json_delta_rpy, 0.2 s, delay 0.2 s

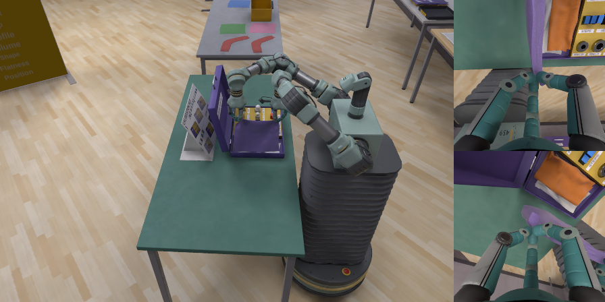R 563 -149 296, 0 0 -100, -100 3 0, 0, tips 0 -1 146, 12 7 140, -1 8 147. L 353 -141 296, 0 -1 -100, 47 -88 1, 9, tips 0 21 142, 4 8 146, -5 6 146. Base. Camera 477 1313 1354, 8 -75 -66, -100 -7 -4

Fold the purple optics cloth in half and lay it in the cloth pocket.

{"right": {"position": {"x": 0.0, "y": -4.3, "z": -0.6}, "rotation": {"roll": 0.2, "pitch": 0.0, "yaw": 0.0}, "grip": 0.21}, "left": {"position": {"x": 1.0, "y": -4.7, "z": 0.0}, "rotation": {"roll": 0.2, "pitch": 0.0, "yaw": 0.0}, "grip": 0.27}, "base": {"forward": 0.0, "left": -44.3, "turn_left": 0.0}}
